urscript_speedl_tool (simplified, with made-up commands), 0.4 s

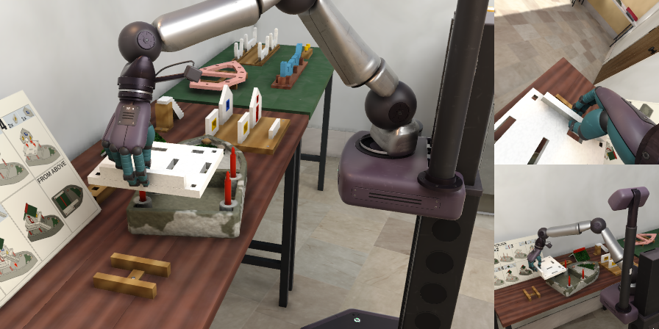R -185 434 862, 3 98 19, -18 19 -97, 7, tips 15 35 124, 23 58 126, 7 57 126, -10 42 57, -22 41 51. Camera 635, 0 43 90, 100 -1 0

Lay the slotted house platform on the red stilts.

speedl(in_tool([0.046, -0.216, 0.040, -0.01, -0.02, -0.16]), a=5)
rq_move(255)
set_thumb([0.000, 0.000, 0.000])
set_index([0.000, 0.000, 0.000])
set_middle([0.000, 0.000, 0.000])
set_ring([0.000, 0.000, 0.000])
set_little([0.000, 0.000, 0.000])
